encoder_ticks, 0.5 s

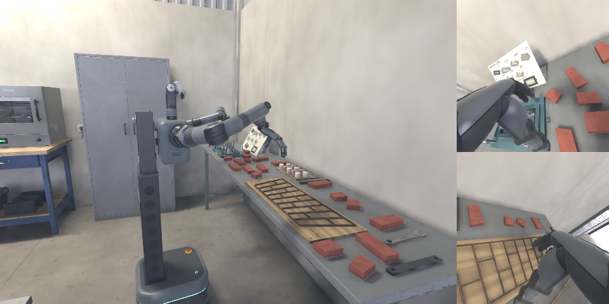R joints 46 94 -25 105 -114 98 -105, 515 -399 254, 0 0 -100, 57 -82 0, 96, tips 17 -13 122, 29 106 123, 6 107 125, -18 107 121. L joints 35 78 -19 105 59 -82 49, 611 420 236, 1 0 -100, -94 -35 -1, 87, tips 17 5 123, 28 -99 124, 6 -99 125, -13 -40 67. Torso joints 636. Base. Camera -175 -1443 530, 37 90 -22, 93 -38 1
2566,3121,1765,3248,752,3169,853,96,17,-13,122,29,106,123,6,107,125,-18,107,121,2450,2934,1834,3246,2714,1119,2609,87,17,5,123,28,-99,124,6,-99,125,-13,-40,67,636,0,0,2048

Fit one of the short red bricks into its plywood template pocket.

2568,3117,1764,3245,750,3171,852,96,17,-13,122,29,106,124,6,107,125,-18,107,121,2453,2932,1832,3243,2714,1118,2608,88,17,5,123,29,-99,124,6,-99,124,-13,-40,67,636,0,0,2048
